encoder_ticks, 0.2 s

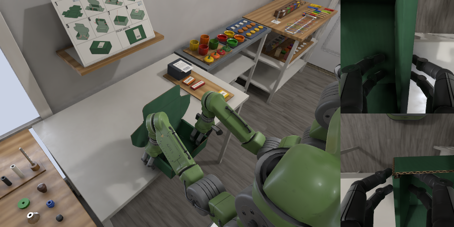R joints -10 -6 30 95 65 -152 -17, 458 -125 843, 8 3 -100, -2 100 3, 30, tips 18 -15 147, 18 31 147, -18 29 147, -18 -15 147. L joints -13 -1 53 51 42 -129 -31, 525 111 820, 1 7 -100, 1 100 7, 45, tips 18 30 147, 18 -31 147, -18 -31 147, -18 30 147. Torso joints 696. Base. Camera 114 461 1703, 47 -50 -72, -71 -71 3
1935,1976,2390,3132,2789,315,1859,30,18,-15,147,18,31,147,-18,29,147,-18,-15,147,1896,2035,2650,2624,2529,575,1692,45,18,30,147,18,-31,147,-18,-31,147,-18,30,147,696,0,0,2048

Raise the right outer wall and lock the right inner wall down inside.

1929,1985,2375,3131,2762,324,1848,25,18,-11,147,18,29,147,-18,28,147,-18,-10,147,1887,2039,2624,2624,2496,600,1686,58,18,30,147,18,-43,150,-18,-41,149,-18,30,147,695,0,0,2048
